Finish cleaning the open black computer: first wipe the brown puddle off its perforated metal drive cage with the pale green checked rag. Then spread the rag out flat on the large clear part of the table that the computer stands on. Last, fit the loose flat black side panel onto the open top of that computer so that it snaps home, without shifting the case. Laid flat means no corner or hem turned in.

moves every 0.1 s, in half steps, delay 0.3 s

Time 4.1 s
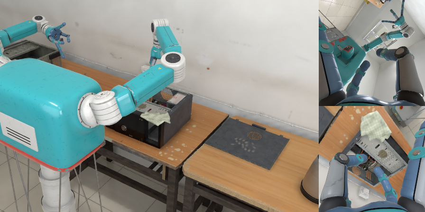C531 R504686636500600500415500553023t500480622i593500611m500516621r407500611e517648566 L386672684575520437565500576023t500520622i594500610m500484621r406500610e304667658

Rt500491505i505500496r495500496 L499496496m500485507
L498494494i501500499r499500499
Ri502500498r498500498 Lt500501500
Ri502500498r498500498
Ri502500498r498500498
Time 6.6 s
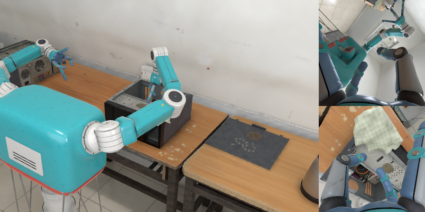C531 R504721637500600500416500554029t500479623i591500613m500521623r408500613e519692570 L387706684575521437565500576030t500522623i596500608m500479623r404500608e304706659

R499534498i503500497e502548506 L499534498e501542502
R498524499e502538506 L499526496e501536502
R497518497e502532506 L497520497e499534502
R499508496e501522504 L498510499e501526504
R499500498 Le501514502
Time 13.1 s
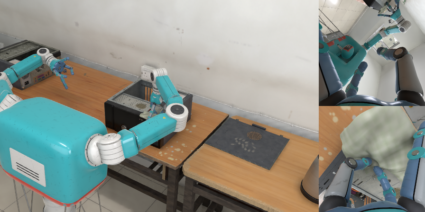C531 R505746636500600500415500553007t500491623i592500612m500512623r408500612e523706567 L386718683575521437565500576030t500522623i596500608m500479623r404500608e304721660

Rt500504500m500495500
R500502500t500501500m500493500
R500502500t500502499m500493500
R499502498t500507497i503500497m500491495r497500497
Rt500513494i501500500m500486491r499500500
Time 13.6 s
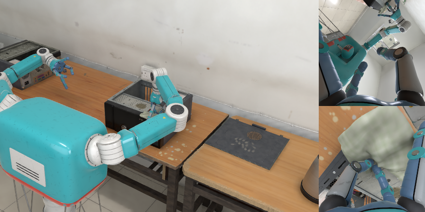C531 R505745637500600500415500553000t500495624i592500612m500508625r408500612e523705567 L386718683575521437565500576030t500522623i596500608m500479623r404500608e304721660

Rt500514493i497500502m500485490r503500502
R499500498i496500503r505500503
Ri495500504r505500504
Ri494500504r506500504
R498502499r506500504
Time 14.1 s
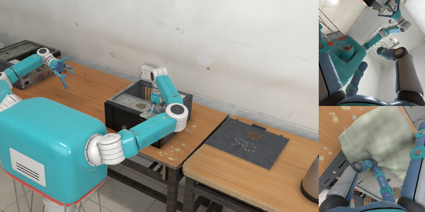C531 R505745636500600500415500553000t500495625i590500614m500508625r411500614e523705567 L386718683575521437565500576030t500522623i596500608m500479623r404500608e304721660

hold
Ri496500502r505500503
Ri495500503
Rr503500502
Ri496500502
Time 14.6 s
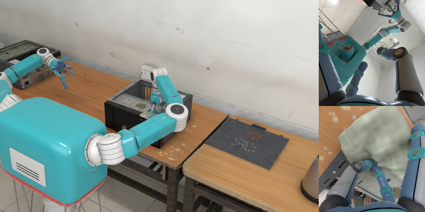C531 R505745637500600500415500553000t500495625i583500618m500508625r418500619e523705567 L386718683575521437565500576030t500522623i596500608m500479623r404500608e304721660

Ri498500501
hold
Ri498500500r499500499
R498492501500496500500
R498474501504488499500i498500501r499500499
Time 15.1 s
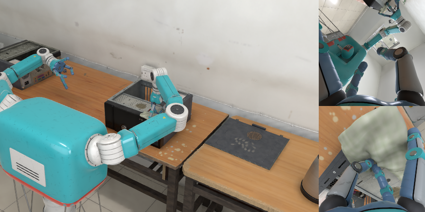C531 R505745637500600500415500553000t500495625i578500621m500508625r420500621e523705567 L386718683575521437565500576030t500522623i596500608m500479623r404500608e304721660

R497448503507480496500r502500501
R497428505511470493500
R493416512512460490500r503500501
R489416520513450486500i499500500
R483418528512442482500
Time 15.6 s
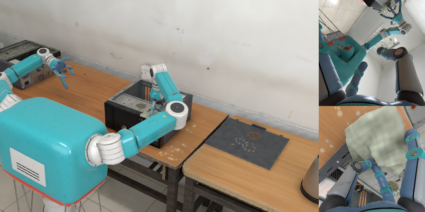C531 R505735638503600505408500540000t500495625i576500622m500508625r421500621e522701567 L386718683575521437565500576030t500522623i596500608m500479623r404500608e304721660

R478420533513434478500r502500501
R477422537512430476500
R478422539514428475500
R480432534513436478500
R484446525510450483500e483470505
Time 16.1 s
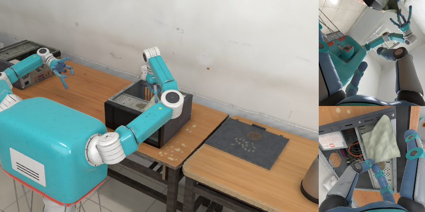C531 R500713646513597522403516484000t500495625i575500622m500508625r424500622e516689571 L386718683575521437565500576030t500522623i596500608m500479623r404500608e304721660

R490466515506468490500
R495484505
R498496501502498499500
R499498498
hold
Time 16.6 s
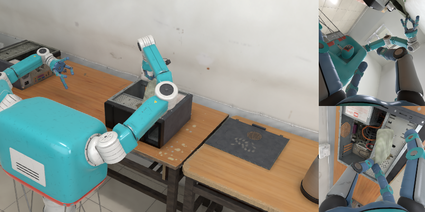C531 R497702653514593534419530450000t500496625i575500622m500508625r425500622e511683573 L386718683575521437565500576030t500522623i596500608m500479623r404500608e304720660

hold
hold
hold
R499516496496494499500
R499538496490486501500
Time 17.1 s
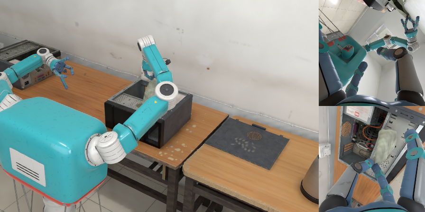C531 R497702653514593535419531450000t500496625i575500622m500508625r425500622e512683573 L386718683575521437565500576030t500522623i596500608m500479623r404500608e304720660

R498562499484480500500
R497578497480474501500
R497586497478472502500
R499586496478472502500
R497580497480474501500
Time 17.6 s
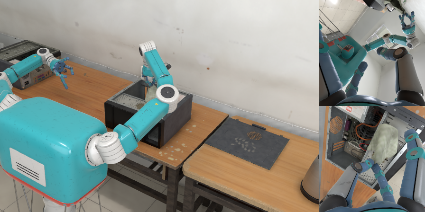C531 R497715653509596525427524435000t500496625i575500622m500508625r425500622e513690574 L386718683575521437565500576030t500522623i596500608m500479623r404500608e304720660

R497574497484478500500
R497564497490486501500
R499552496496494501500e505524503
R499536498e506514498
R499520498500500500500
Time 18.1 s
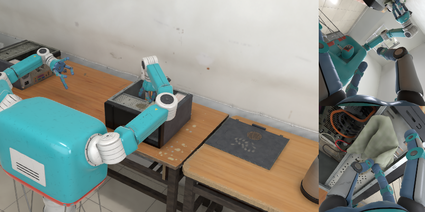C531 R496738652504599510443510418000t500496625i575500622m500508625r425500622e512701578 L386718683575521437565500576030t500522623i596500608m500479623r404500608e304720660

R498508499
hold
hold
R499496498
hold
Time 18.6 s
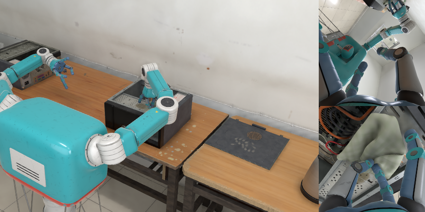C531 R496744652504599509444510418000t500496625i575500622m500508625r425500622e513703578 L386718683575521437565500576030t500522623i596500608m500479623r404500608e304721660

R499498498
R499500498
R499502498
R498502501
R493502504
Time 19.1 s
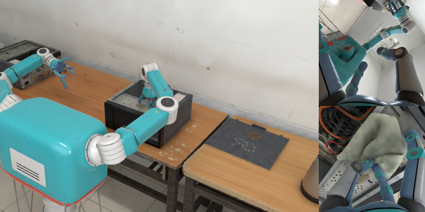C531 R496744652504599509444510418000t500496625i575500622m500508625r425500622e513704577 L386718683575521437565500576030t500522623i596500608m500479623r404500608e304721660

R486500508
R477500513
R469500517
R468502519
R468502519
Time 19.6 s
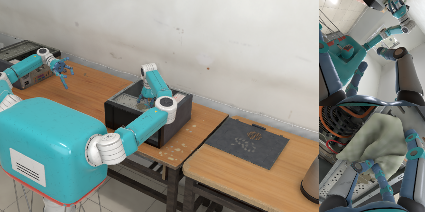C531 R493745653504599509444510418000t500496625i575500622m500508625r425500622e511704579 L386718683575521437565500576030t500522623i596500608m500479623r404500608e304721660

R468500519
R466500520
R466502520
R466502520
R466500520
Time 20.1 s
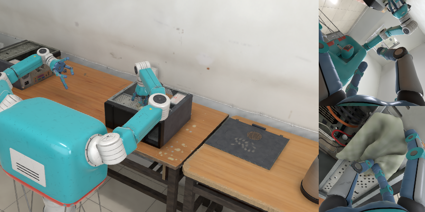C531 R485745659504600509444510418000t500496625i575500622m500508625r425500622e503703585 L386718683575521437565500576030t500522623i596500608m500479623r404500608e304721660

R466500520
R466502520
R468500519
R473500516
R480502512
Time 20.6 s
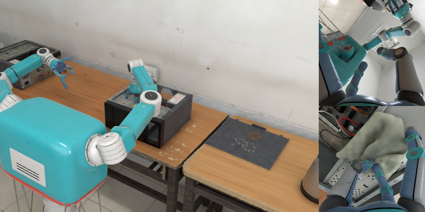C531 R476745664504600509444510418000t500496625i575500622m500508625r425500622e493703590 L386718683575521437565500576030t500522623i596500608m500479623r404500608e304721660

R489502505
hold
hold
R498480499504496499500 L501498498
R497456497506494498500 L505500496
